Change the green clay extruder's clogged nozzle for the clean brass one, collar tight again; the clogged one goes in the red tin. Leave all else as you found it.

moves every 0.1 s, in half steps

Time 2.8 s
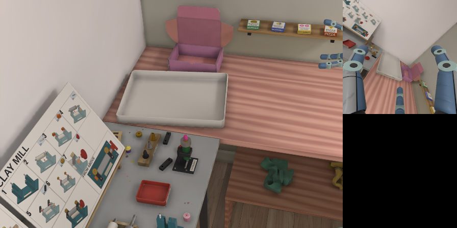C541 R612694537406507534533487594142t500418647i571541647m429541647e657661435

hold
B504501500
B515505500
B529510500
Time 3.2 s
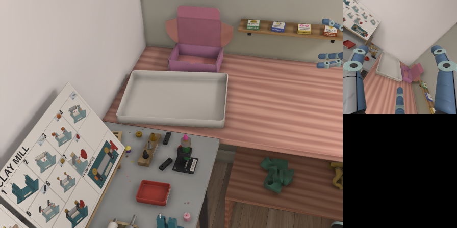C541 R609694538406507534533487594142t500418647i571541647m429541647e654661435

B541514500
B550517500
B555519500
B554519500
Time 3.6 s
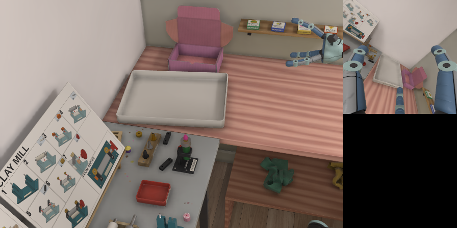C541 R585694543406507534533487594142t500418647i571541647m429541647e633661440

B549517500
B542514500
B529510500
B515505500
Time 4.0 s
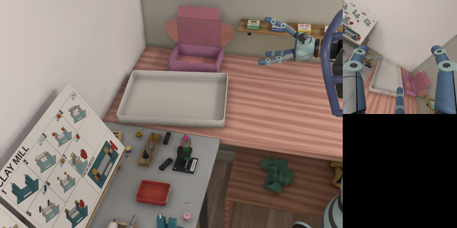C541 R568694547406507534533487594142t500418647i571541647m429541647e614661445

hold
hold
hold
hold
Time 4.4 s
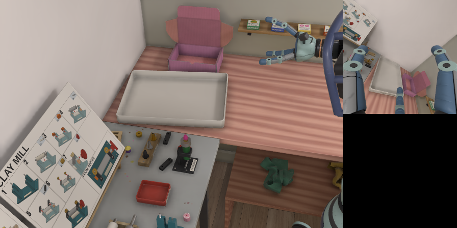C541 R569694547406507534533487594142t500418647i571541647m429541647e613661445

hold
hold
hold
R492506497494500498500t500512500i490494500m510494500
R485512494489502494500
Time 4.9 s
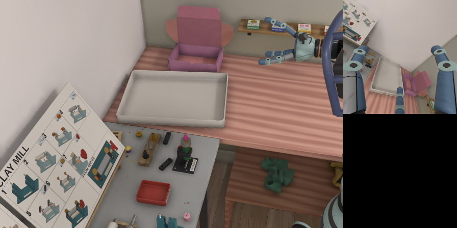C541 R568695547406508534533489594142t500421647i569540647m431539647e613661444

R473518490482502491500t500511499i491495499m509495499
R464524485474502488500t500507499i491495499m509495499
R459528481471504485500t500506500i490495500m510495500
R457530480469506484500t500505500i490494500m510494500
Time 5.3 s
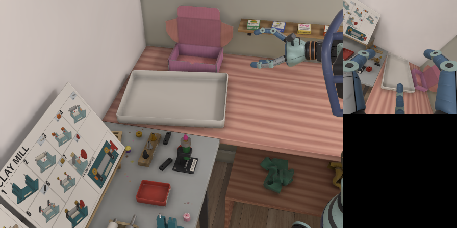C541 R561699545408520533534501594116t500433646i557533646m443533646e617661440

R454530481469508484500t500506500i489494500m511494500
R453532482468510483500t500507500i490494500m510494500
R454532481468510483500t500508500i490494500m510494500
R456530482470510483500t500508500i490494500m510494500
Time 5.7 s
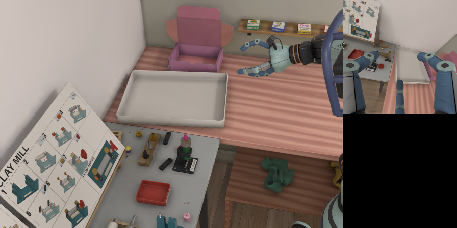C541 R551707540413538532541519589092t500441647i544526647m455526647e626661439

R454532481470512483500t500508500i490494500m510494500
R454532481470512483500t500509500i491494500m510494500
R454532481470514483500t500510500i496497500m504497500
R453532482472516484500t500512500i496498500m504498500
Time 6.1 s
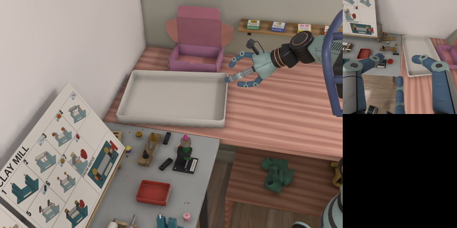C541 R540716536423558528553533578065t500453647i533519647m467519647e633659446

R453532482472516484500t500508500i499500500m501500500
R453532482472516484500t500508498i486493496m514492496
R455532483475518484500t500504500i499499500m501499500
R456532482475520484500t500510498i488493496m512493496
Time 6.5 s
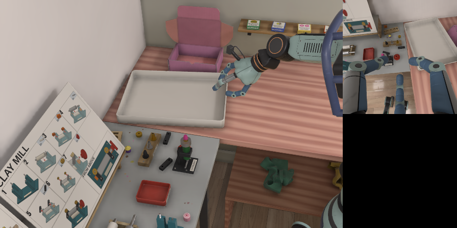C541 R530723532435572524567540563047t500464646i525515645m475514645e631658457

R454532481476520482500t500501501i505503502m494503502
R453532482476520482500
R453534482476522482500
R453534482477522480500
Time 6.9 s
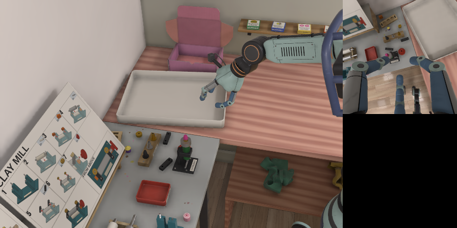C541 R520731528449584518581539543052t500465646i529517647m470517647e622658468

R453532482480522480500m499501500
R453532482482524481500
R453534482482524481500
R452534481482524481500
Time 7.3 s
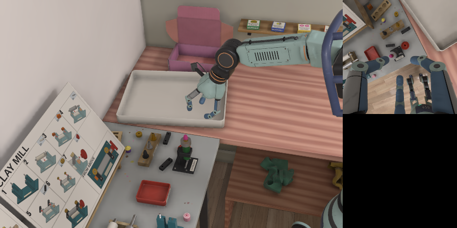C541 R510739524466593513592531523054t500465647i530518647m469518647e607662477

R452534481483524480500
R453534482486524479500
R453534482486526479500
R455534483488526479500
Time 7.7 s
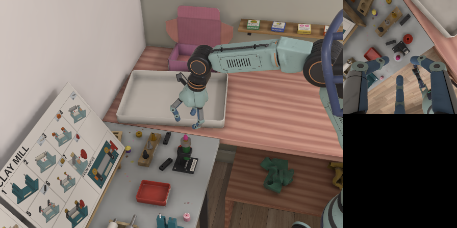C541 R500746520483598506599517501054t500465647i530518647m469518647e590670483

R465538486490524480500
R479538492490520483500
R490530497492516487500
R497520500497510490500
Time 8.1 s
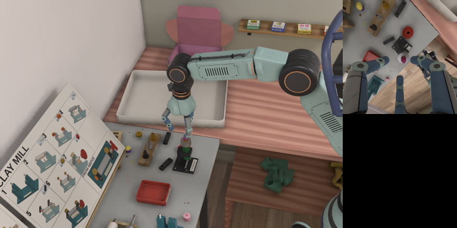C541 R495754517497600501599503484054t500465647i530518647m469518647e577679486

R500510500499506494500
R500504500
hold
hold
hold
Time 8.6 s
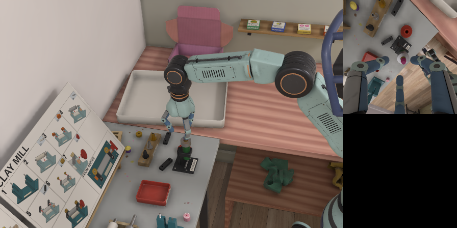C541 R495755517500600501598500482054t500465647i530518647m469518647e575680487

R504514501
R509530502
R512544501
R512548501
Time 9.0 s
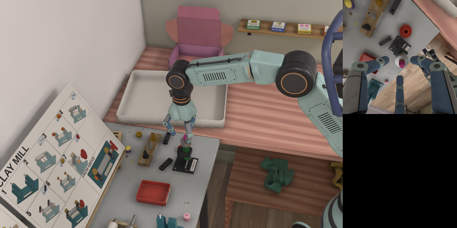C541 R496760518500600501598500482054t500465647i530518647m469518647e576680487

R507544500
R503534500
R500520500
hold
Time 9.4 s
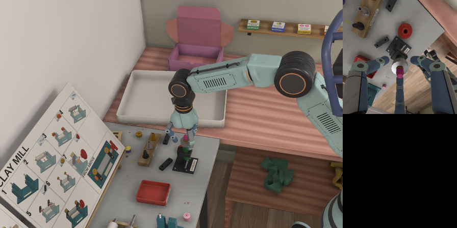C541 R497769518500600501598500482054t500465647i530518647m469518647e575681487

hold
Rt500505500i495497500m505497500
hold
Rt500505500i495497500
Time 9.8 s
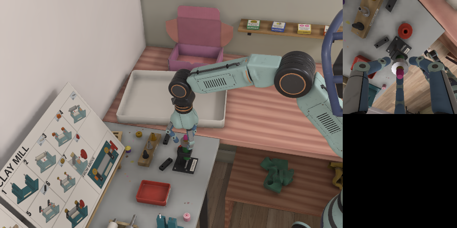C541 R497769518500600501598500482046t500469646i526515647m473515647e575681487

Rt500505500i495497500m505497500
Rt500505500i495497500m505497500
Rt500505500i495497500m505497500
Rt500505500i495497500m502499500
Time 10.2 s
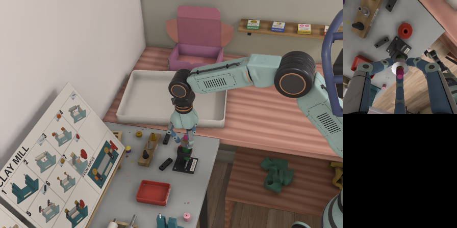C541 R497769518500600501598500482036t500474646i522513647m477513647e575681487

Rt500505500i499499499m500500499
Rt500506498i491495496m510494496
Rt500518491i475486485m526485485
Rt500529483i463479473m538478473
Rt500531481i461478469m540477469
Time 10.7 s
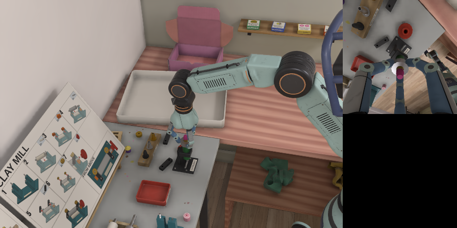C541 R497769518500600501598500482031t500477646i520512646m479512646e575681487

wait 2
Rm538477470
hold
R502496501
hold
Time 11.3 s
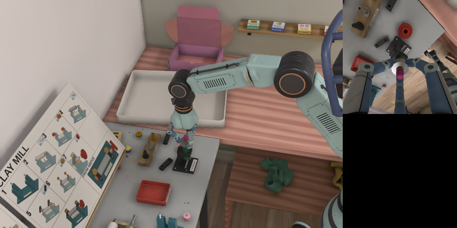C541 R497769518500600500598500482030t500478646i520512646m479512646e575681487

hold
R501496498500454500500
R501496498500408500500
R501496498500392500500m540479470
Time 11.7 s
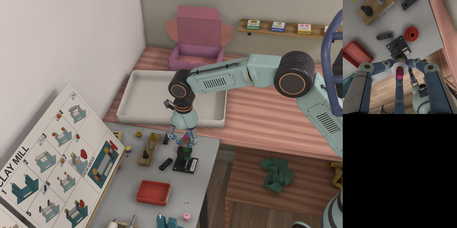C541 R497769518500600500596500526030t500478646i519512646m478511646e575681487

R503496500500390500500
R503496500500390500500
R503496500500390500500
R503496500500390500500
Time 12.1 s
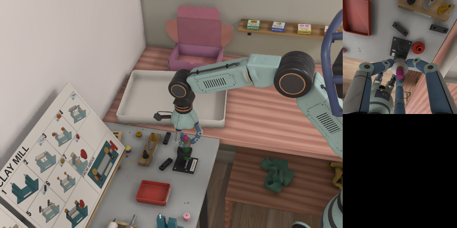C541 R497769517500600500545500589030t500478646i519512646m478511646e575680487

R502496501501390498500
R502496501501392498500
R503496502500392500500m540480470
R503496502500388500500
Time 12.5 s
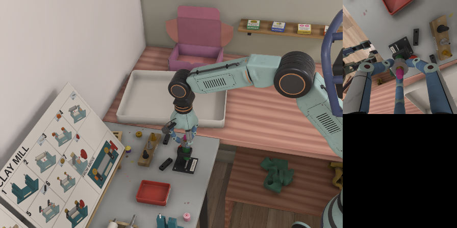C541 R497769517500600500464500593030t500478646i519512646m479512646e575681487

R503496502500390500500
R500496503500390500500
R500496503500390500500
R500496503502390501500
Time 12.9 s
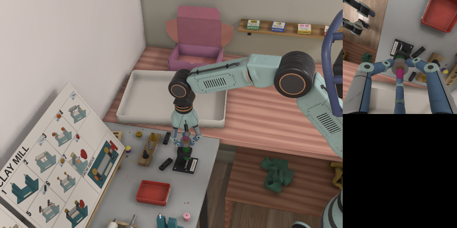C541 R498769517500600500407500536030t500478646i519512646m479512646e575681487

R500496503502390501500
R500496503500390500500
R500496503500392500500
R499496502502390501500
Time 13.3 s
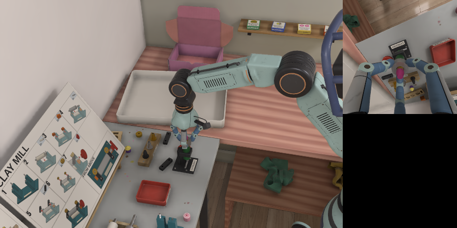C541 R498769517500600499411500454030t500478645i519512646m479512646e575680488

R499496502502390501500
R499496502500392500500
R500496500500392500500
R500496500502390501500
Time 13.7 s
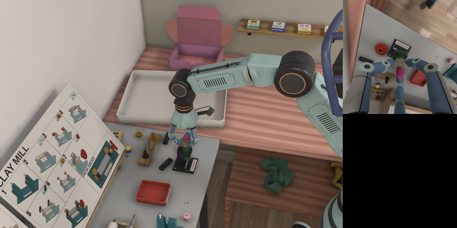C541 R498769518500600499464499407030t500478645i519512646m479512646e575680488

R498496499502390501500
R498496499502392501500
R501496498500390500500
R501496498501390498500
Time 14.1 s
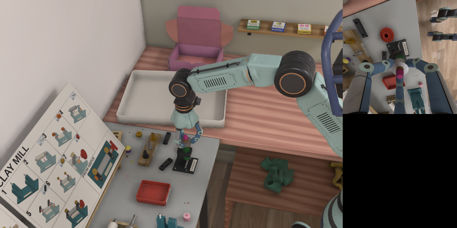C541 R498769518500600500554500416030t500478646i519512646m479512646e575680488

R501496498502396501500t500524488i470482480m532484480
R501496498500428500500t500508497i489493495m512494495
R501496498500466500500t500499500i501500500m499500500
R501498498500494500500t500497500i502502500m498502500
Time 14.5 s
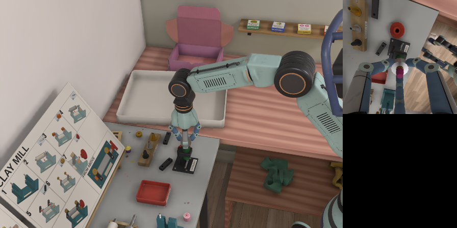C541 R497768518500600500585500448034t500475646i521513647m477512647e575680487

R501498498500518500500t500496500i504502500m496503500
R501498498500556500500t500493500i507505500m494504500
R501500498500592500500t500493500i507504500m495503500
R500500500500608500500t500496500i505502500m498502500
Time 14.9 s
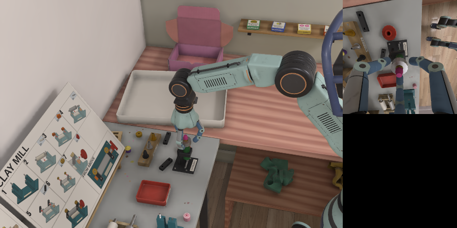C541 R498768517500600500549500413049t500468646i528517647m472516647e576680487

R500500500500608500500i502500500
R500500500500610500500
R500500500499612502500
R500500500499608502500
